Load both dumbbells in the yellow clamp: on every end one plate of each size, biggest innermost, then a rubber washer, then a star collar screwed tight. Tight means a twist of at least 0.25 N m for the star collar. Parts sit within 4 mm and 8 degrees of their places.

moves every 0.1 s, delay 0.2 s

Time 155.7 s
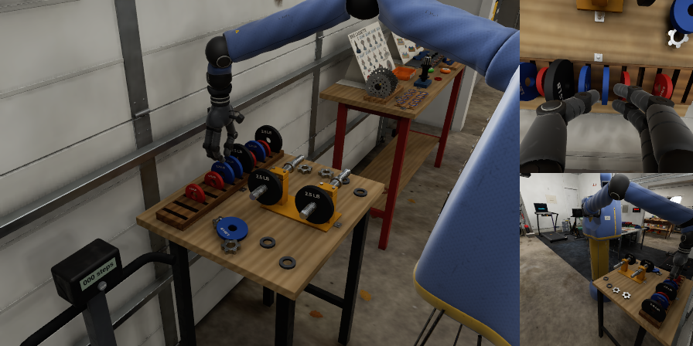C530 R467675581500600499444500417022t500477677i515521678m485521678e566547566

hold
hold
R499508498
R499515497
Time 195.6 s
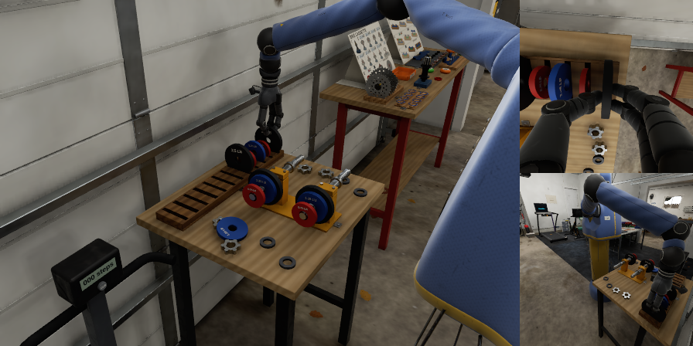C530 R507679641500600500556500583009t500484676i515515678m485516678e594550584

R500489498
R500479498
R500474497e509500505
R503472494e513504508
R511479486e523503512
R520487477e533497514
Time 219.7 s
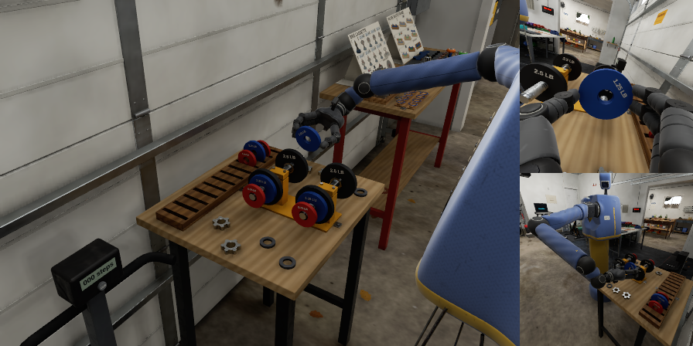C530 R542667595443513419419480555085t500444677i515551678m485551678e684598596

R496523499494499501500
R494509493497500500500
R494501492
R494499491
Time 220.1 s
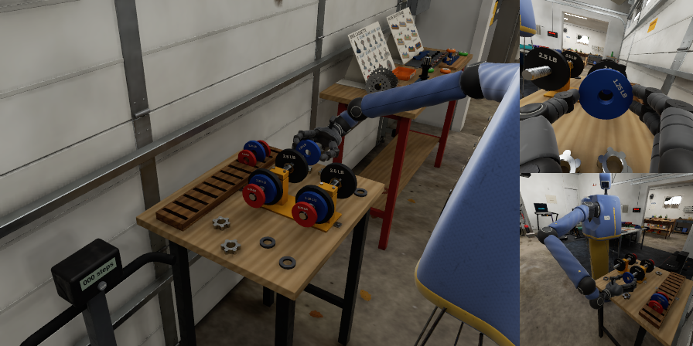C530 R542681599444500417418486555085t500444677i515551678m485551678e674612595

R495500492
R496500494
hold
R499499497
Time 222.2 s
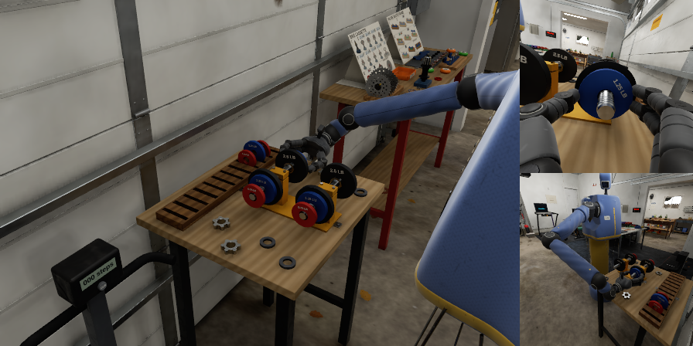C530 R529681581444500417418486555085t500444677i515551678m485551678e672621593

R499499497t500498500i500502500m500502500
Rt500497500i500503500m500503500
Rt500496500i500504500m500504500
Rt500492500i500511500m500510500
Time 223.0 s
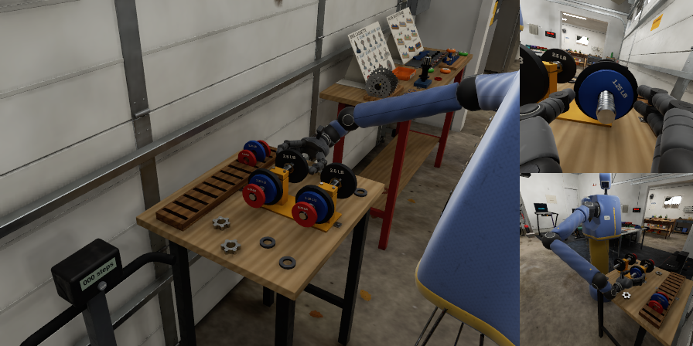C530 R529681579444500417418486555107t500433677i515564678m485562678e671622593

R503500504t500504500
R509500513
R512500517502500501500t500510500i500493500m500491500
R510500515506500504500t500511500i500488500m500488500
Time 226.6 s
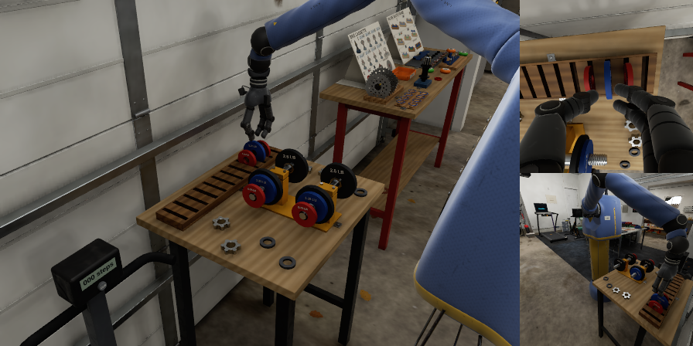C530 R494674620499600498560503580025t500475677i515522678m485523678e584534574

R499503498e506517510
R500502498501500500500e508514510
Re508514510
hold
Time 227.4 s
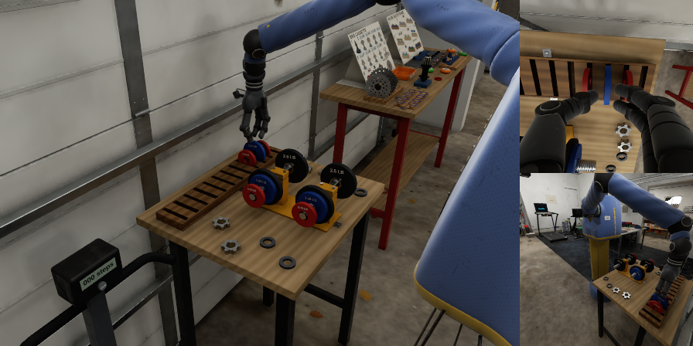C530 R493676621500600500556500583025t500475677i515522678m485523678e583539575

R501520500e510534516
R501517499t500504500i500496500m500496500e509531514
R500510499t500505500i500495500e508524511
R500504498500500500500t500505500i500495500m500495500e509517509
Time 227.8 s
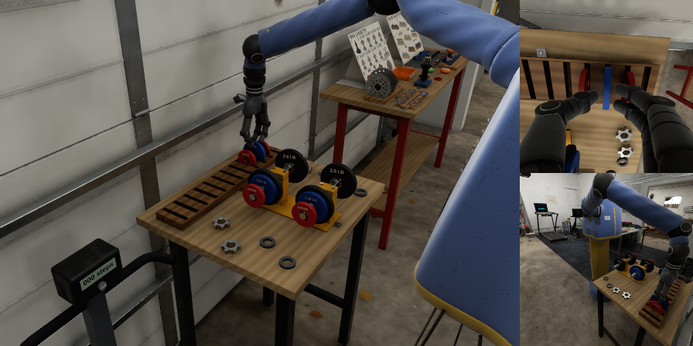C530 R494682621500600500556500583024t500476677i515522678m485523678e585548579

Rt500505500i500495500m500495500e507513507
Rt500505500i500495500m500495500
Rt500505500i500495500m500495500
Rt500502500i500499500m500495500
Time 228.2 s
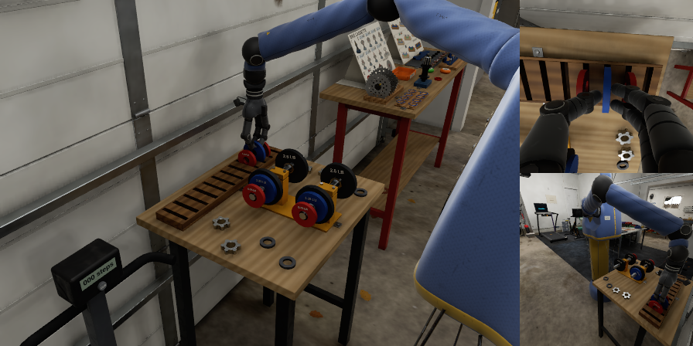C530 R494683621500600500556500583012t500482677i515517678m485517678e585550580

Rt500504498i500497499m500497499
Rt500512494i500491496m500492496
Rt500519491i500485494m500486494
Rt500521490i500483493m500485493
hold
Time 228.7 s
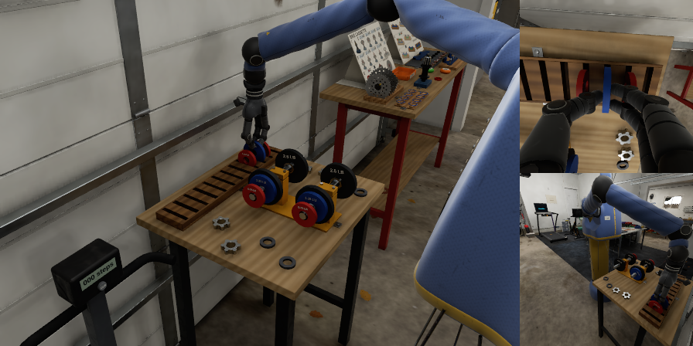C530 R494684621500600500556500583006t500485676i515514678m485514677e585551580

Rm500485494
hold
R500499498
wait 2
R500487498e509506507
R500477498e514504509
R502474497e516499509
R508478494
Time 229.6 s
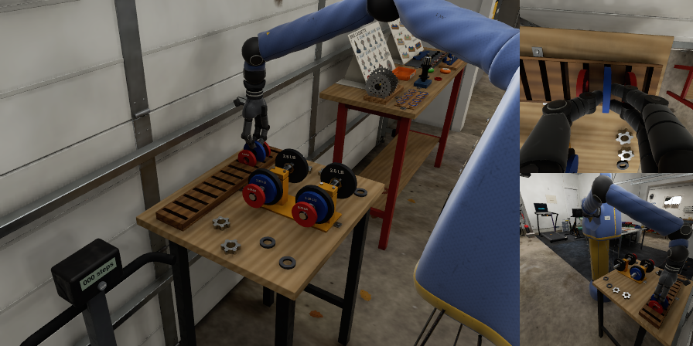C530 R494681621500600500556500583006t500485676i515514678m485514678e587550581

R520485487
R533490480
R548493473
R557493468
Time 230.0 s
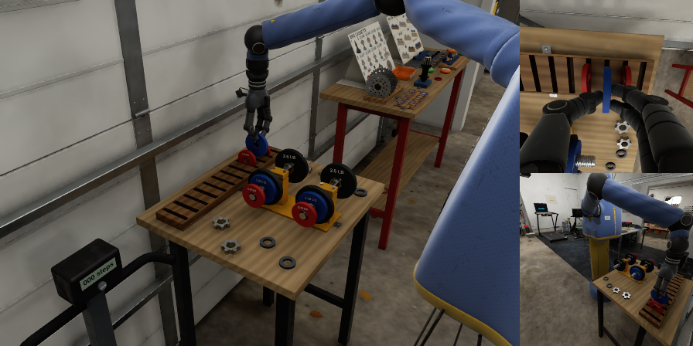C530 R497674619500600500556500583006t500485676i515514678m485514678e593546583

R561493466
R561493465
R560493465e568495515
R560493465e567497512
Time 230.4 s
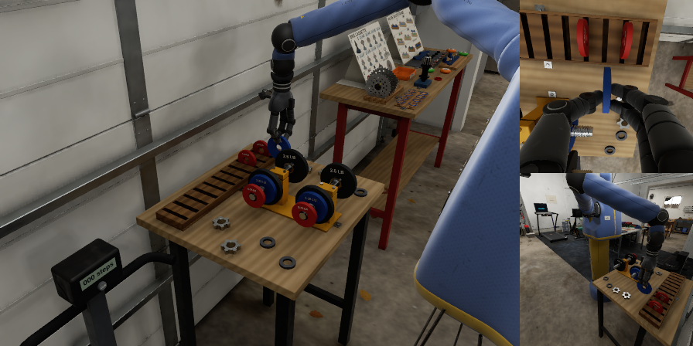C530 R519672607499600501556499583006t500485676i515514678m485514678e616540590

R558495463e566501510
R558497460e564504508
R557500458e562507506
R554501457e563513506
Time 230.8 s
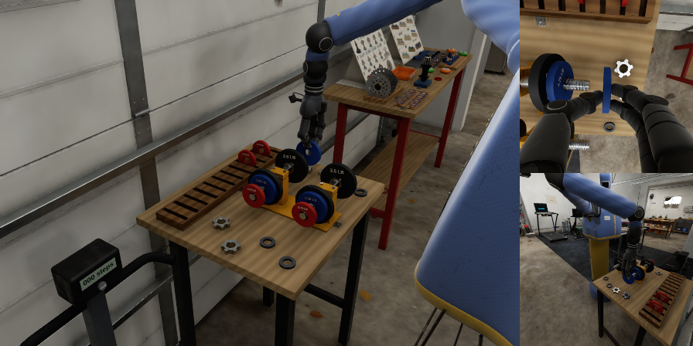C530 R547669591499600501556500583006t500485676i515514678m485515678e645536594

R548502461e560526507
R539501467e553525505
R524500476
R509500482
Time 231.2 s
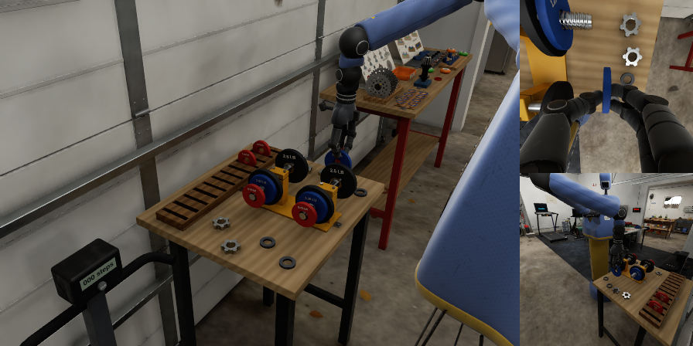C530 R566670576499600501556500583006t500485676i515514678m485514678e659539596

R500499489
R498499494
hold
hold
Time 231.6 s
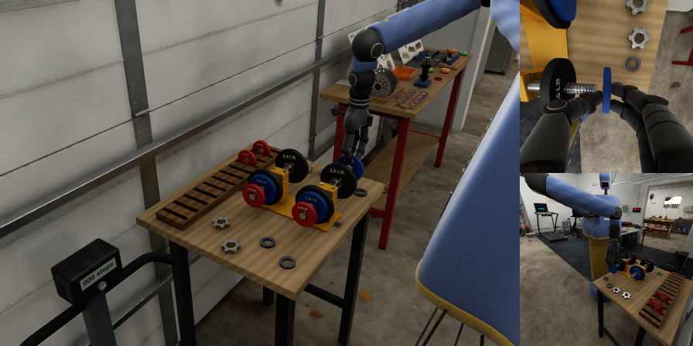C530 R573670569500600500556500583006t500485676i515514678m485515678e663541596

R500499498t500519491m500484493
hold
hold
hold
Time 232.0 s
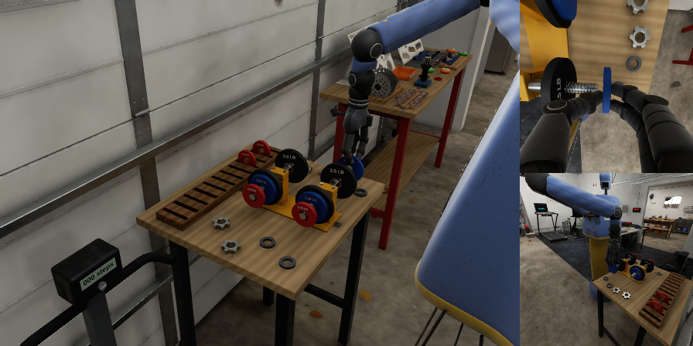C530 R573670569500600500556500583006t500485676i515514678m485514678e663541596

hold
hold
R497498494
R494498490
R492498488
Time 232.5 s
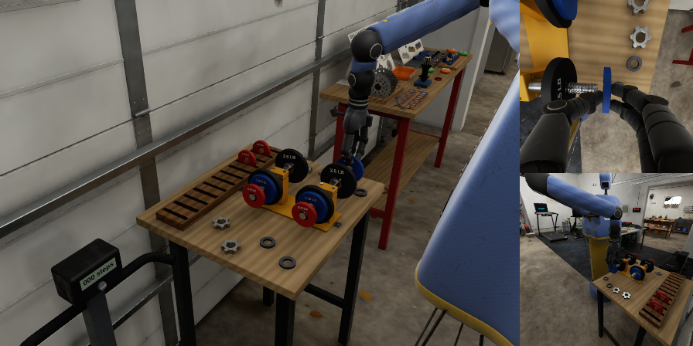C530 R573670568500600500556500583006t500485676i515514678m485514678e663541596

R492499488
R493499489
R494499491t500514494i500487495m500488495
R496499493t500505498i500496498m500496498
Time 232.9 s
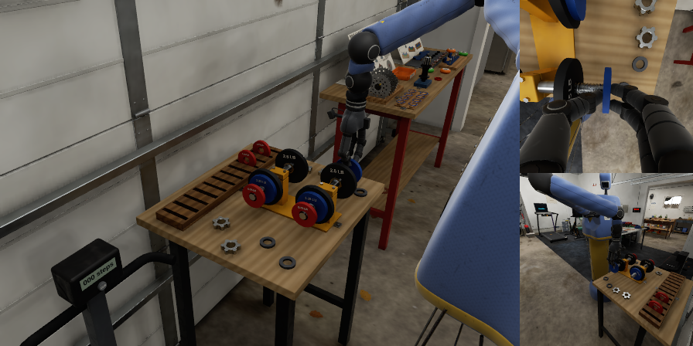C530 R569671564500600500556500583006t500485676i515514678m485514678e657541596

Rt500499500i500501500m500501500
R499498497t500498500i500502500m500502500
Rt500497500i500503500m500503500
Rt500497500i500503500m500504500
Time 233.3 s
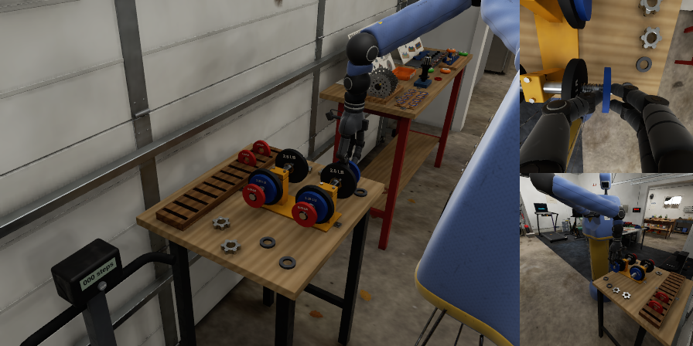C530 R568670562500600500556500583011t500483677i515516678m485516678e656541596

Ri500503500m500503500
Rt500498500
hold
R499501498t500499500
Rt500499500
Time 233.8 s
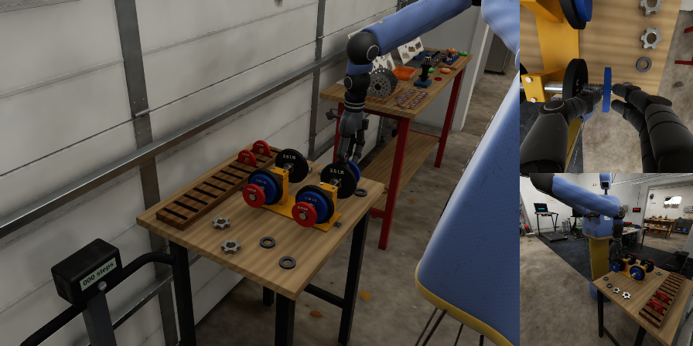C530 R568670562500600500556500583017t500480677i515519678m485520678e656541596

hold
hold
R500491499
R500481499t500495500i500504500m500504500
R500478499500504500500t500487500i500513500m500512500e529495498
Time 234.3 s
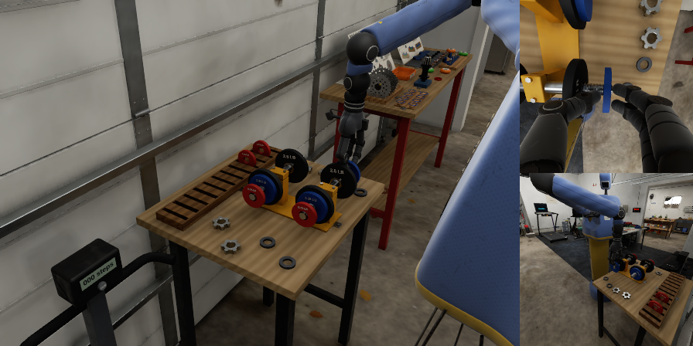C530 R568670562500600500556500583018t500479677i515520678m485520678e656540596

R500482500500510500500t500485500i500515500m500515500e529499499
R502485503500522500500e532503500
R505488508500533500500e536506500
R507494512500542500500e538511501
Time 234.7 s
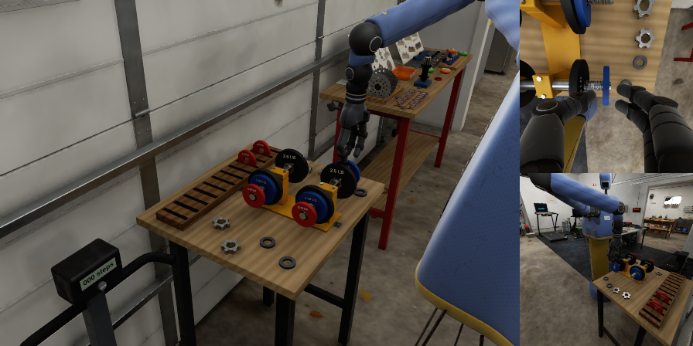C530 R569662563500600500564500577043t500466677i515532678m485531678e660536595

R508502514500546500500e536516502
R507509513500548500500e533520503
R506516509500548500500e530523504
R504523503500546500500e525527505
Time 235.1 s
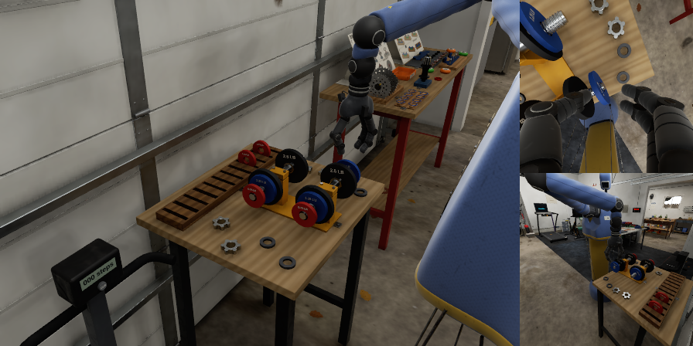C530 R571660568500600500594500534050t500463677i515535678m485535678e665537595

R502527500500541500500e520527505
R499531496500528500500e514526505
R496530494501515500500e508522504
R495523491
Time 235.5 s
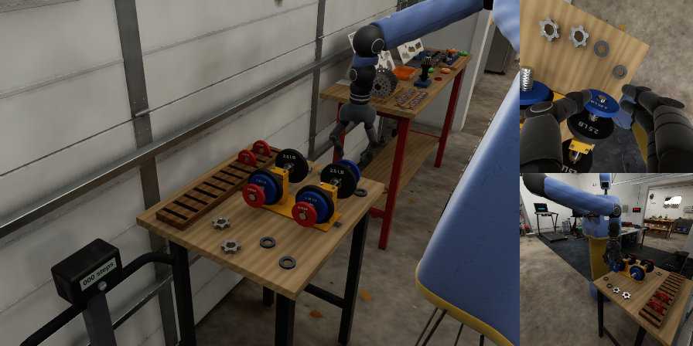C530 R574669570500600499595500470050t500463677i515535678m485535678e666544597

R494514489500501500500
R491505485
R489502481
R487500479
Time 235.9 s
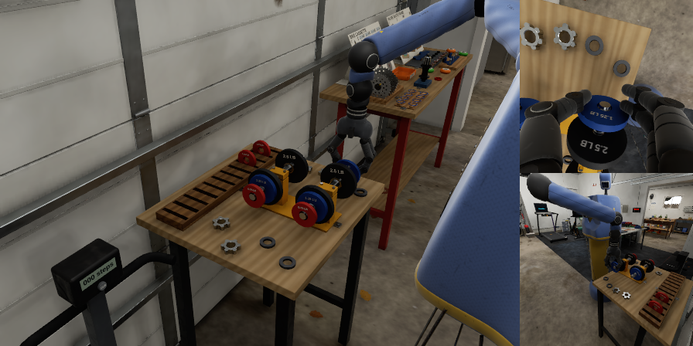C530 R571679567500600500590500457050t500463677i515535678m485535678e659549598

R486500479
R489500482
R492500487
R496500493
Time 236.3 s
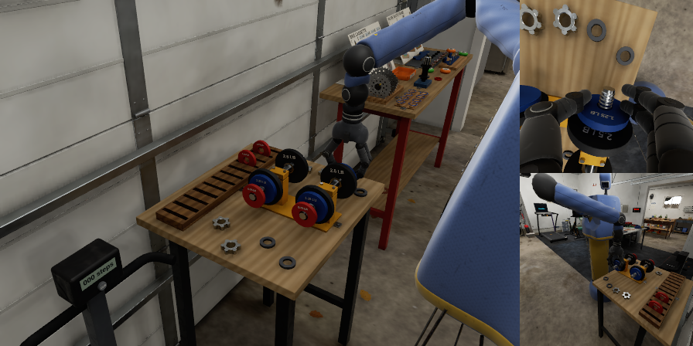C530 R566679560500600500591500458050t500463677i515535678m485536678e651549598

hold
R499500496
hold
R499499497t500504500i500495500m500496500
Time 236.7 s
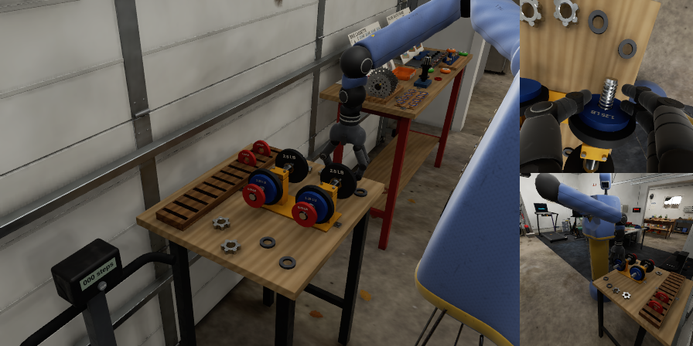C530 R565679558500600500591500458050t500463677i515535678m485536678e650549598

R501491501t500512500i500488500m500488500e530499501
R503481508e537494500
R500474518t500505500i500494500m500493500e539493499
R493475528500499500500m500499500e534495499
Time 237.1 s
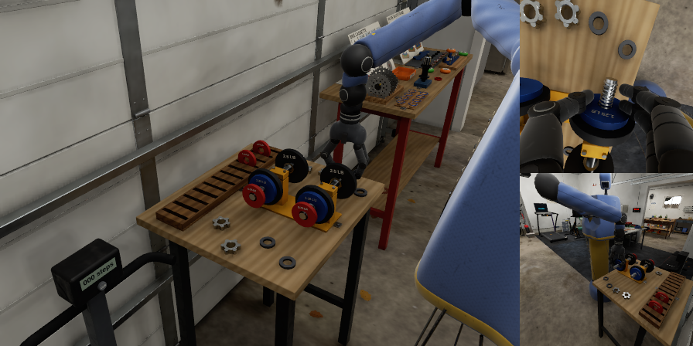C530 R565677559500600500591500458037t500470677i515528679m485530678e650548598

R480481537500491500500t500507498i500493498m500495498e520496499
R468488544500482500500t500503500i500499500m500497500e505497499
R459497546501473499500t500505499i500496499m500496499
R455503546501467500500t500498501i500502501m500500501
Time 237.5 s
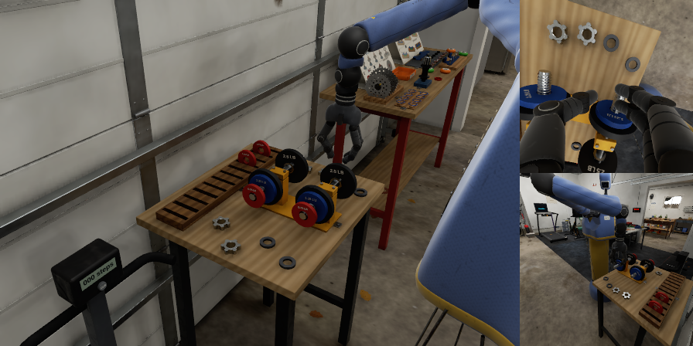C530 R559667574500600499595500470022t500477676i515521678m485523677e653542596

R453507544501464500500e476503499
R453509543501465501500e473504498
R453509543501466501500i500501500e469505497
R453509543501467501500e466507496
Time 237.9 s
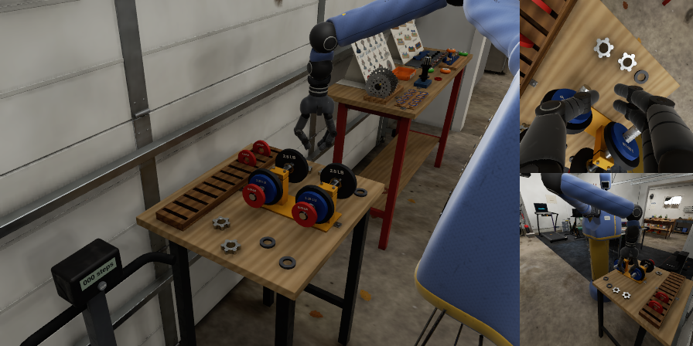C530 R540669594501600499598499518025t500476676i515523678m485523678e636541595

R452508543502468501500e466517497
R451509542502469501500e465525497
R453512541501471501500e460523493
R454511541501475501500
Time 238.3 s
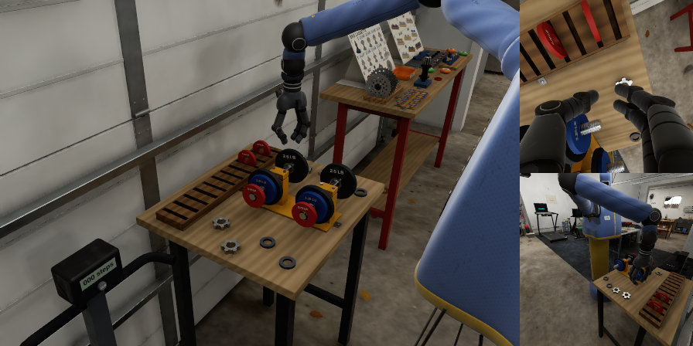C530 R521673612501600499580500560025t500476677i515523678m485523678e617545592

R458509536502480501500
R465508529502485501500
R477509518502491501500
R488509509
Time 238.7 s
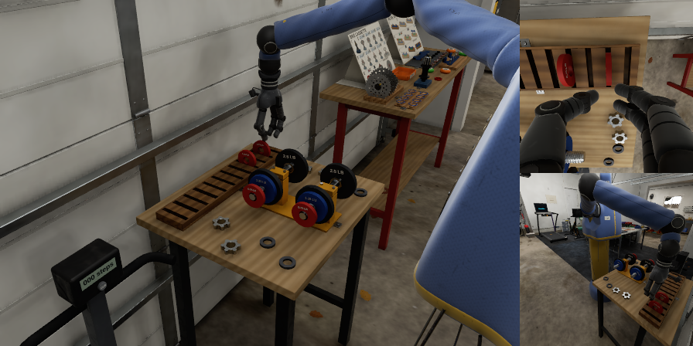C530 R504677628501600498559501581025t500476677i515523678m485523678e595550585

R496507503
R499504500501500501500
hold
hold
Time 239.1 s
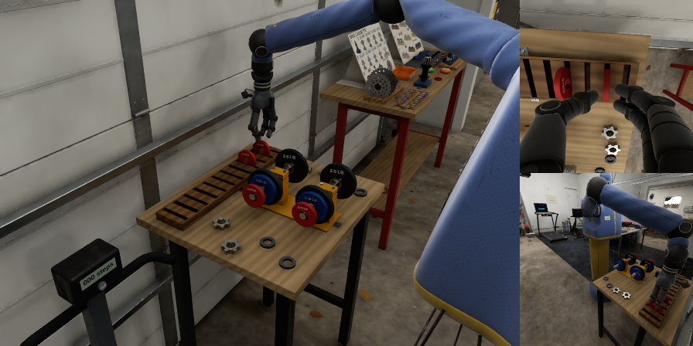C530 R500680631500600499556500583025t500476677i515523678m485523678e591552583

hold
hold
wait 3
R501500499
hold
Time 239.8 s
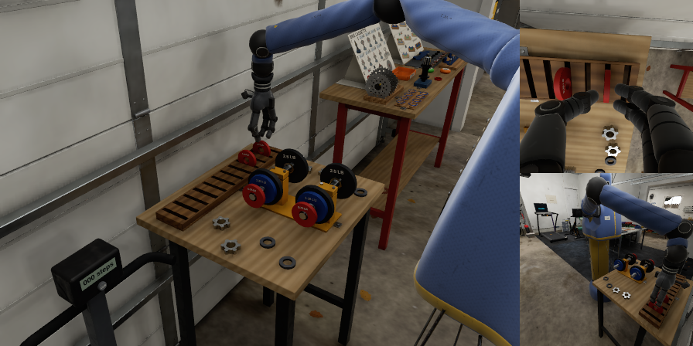C530 R500680631500600500556500583025t500476677i515523678m485523678e592552584

hold
hold
R500506498
R500513498
R500516498
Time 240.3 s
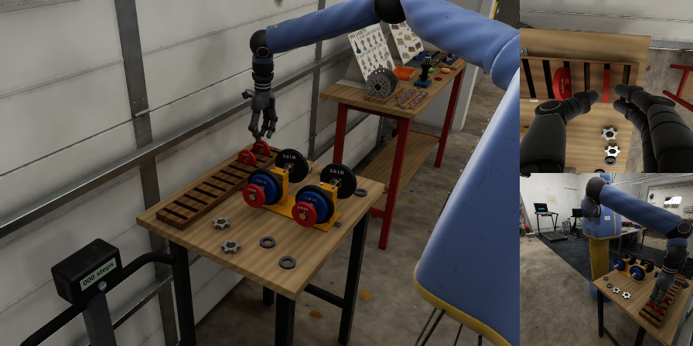C530 R501680631500600500556500583025t500476677i515523678m485523678e592553584

R499514498t500504500i500495500m500495500
R499508498t500505500i500494500
R500504498t500505500m500495500
Rt500505500i500494500m500495500
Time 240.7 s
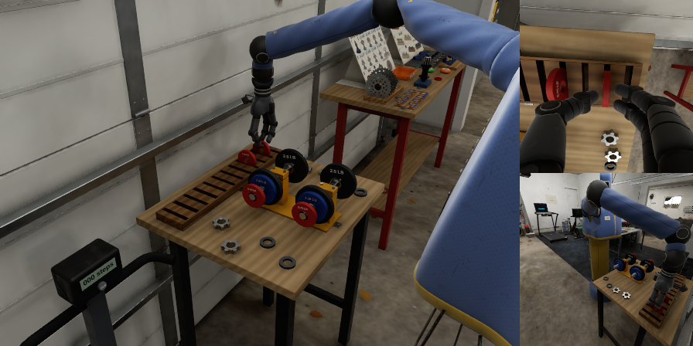C530 R500686631500600500556500583021t500477677i515521678m485521678e591556584

Rt500505500i500494500m500495500
Rt500505500i500494500m500495500
Rt500501500i500499500m500494500
Rt500504498i500496498m500497498
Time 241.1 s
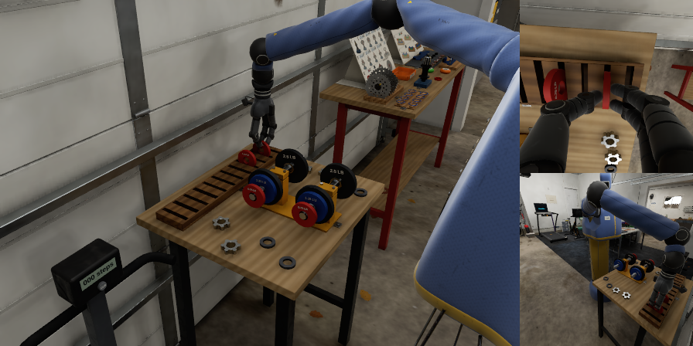C530 R500687631500600500556500583010t500483677i515515679m485516678e591557584

Rt500512495i500490496m500492496
Rt500520491i500484493m500487494
Rt500521490i500483493m500484494
Rm500484493
hold
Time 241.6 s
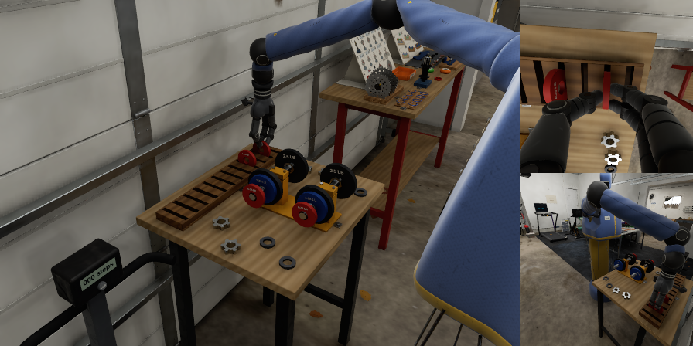C530 R500687631500600500556500583006t500485676i515513678m485514678e591557584

hold
R499499498
hold
R500499498
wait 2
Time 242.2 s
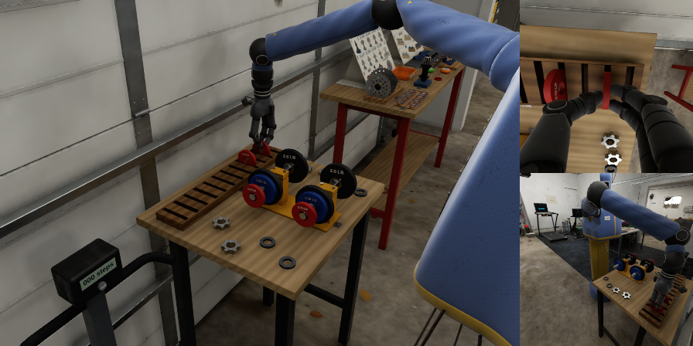C530 R500687631500600500556500583006t500485676i515513678m485514678e591557584

R500487498
R500476497
R502473496
R507479492
R518485482
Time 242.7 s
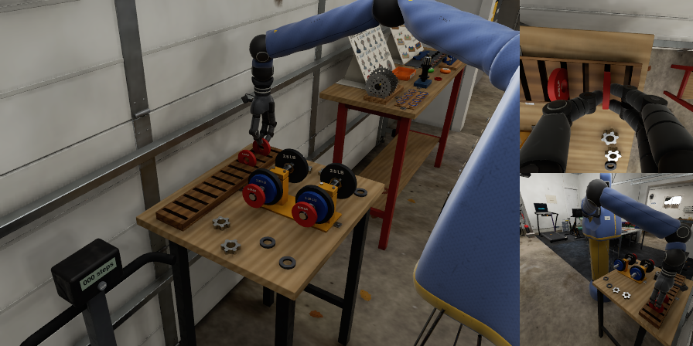C530 R500682631500600500556500583006t500485676i515513678m485514678e592554584

R529489472
R542492462
R548491455
R551491450
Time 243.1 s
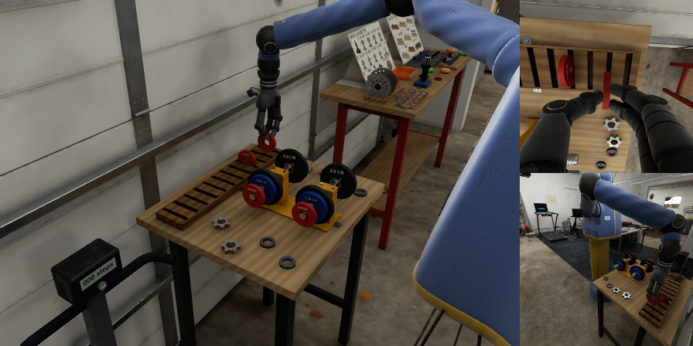C530 R507676625500600500556500583006t500485676i515513678m485514678e602547587

R549492449e558493514
R543494454e551495511
R535495460
R521497470
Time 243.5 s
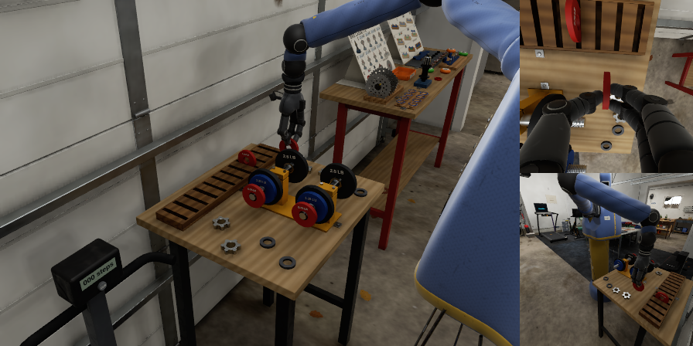C530 R530672603499600501556500583006t500485676i515513678m485514678e628539593

R509499479
R500500489
R498499494
hold
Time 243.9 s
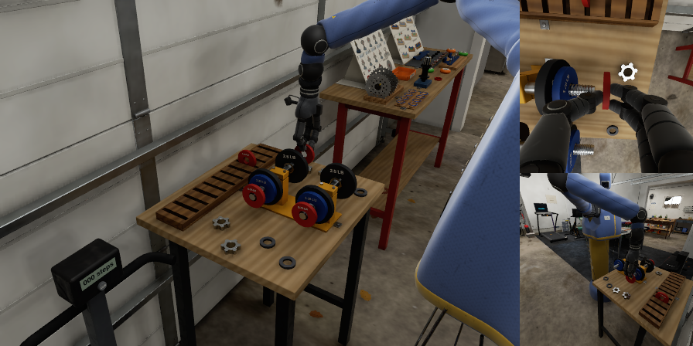C530 R538671593499600500556500583006t500485676i515513678m485514678e633539594

hold
R500499498
hold
hold
hold
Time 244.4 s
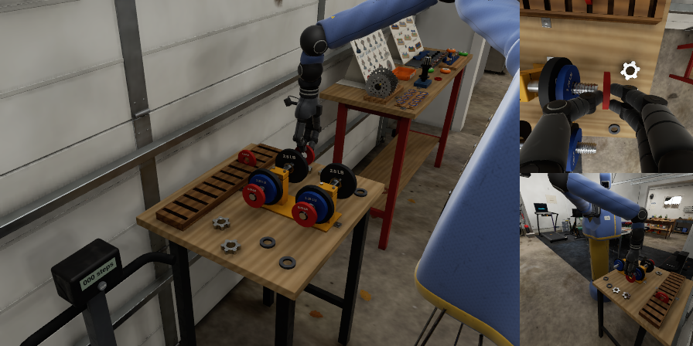C530 R537671592500600500556500583006t500485676i515513678m485514678e633539594

hold
R499499498
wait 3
R496500493
R493501488
R491501485i500482492
